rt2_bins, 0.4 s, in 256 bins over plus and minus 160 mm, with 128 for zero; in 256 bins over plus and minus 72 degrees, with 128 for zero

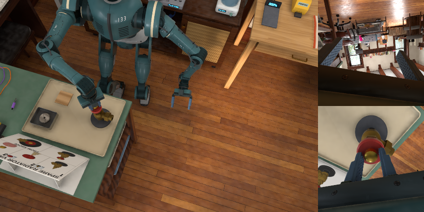R 533 -2 977, 1 -1 -100, -63 77 -1, 31. L 280 442 575, 94 1 -35, 11 94 33, 109. Base. Camera 980 361 2121, -40 -4 -91, -16 99 3

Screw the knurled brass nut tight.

0 128 128 128 128 128 102 215 128 128 128 128 128 128 3 128 128 128
